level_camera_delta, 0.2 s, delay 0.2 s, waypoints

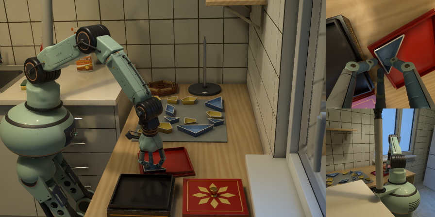R -75 813 1394, -1 99 15, 78 -9 62, 20, tips 0 -17 146, 15 9 146, -16 10 147. Base. Camera 876, -1 38 92, 100 4 0

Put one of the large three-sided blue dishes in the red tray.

R511488525500499500499t500500500i500500500m501499499 B500499500
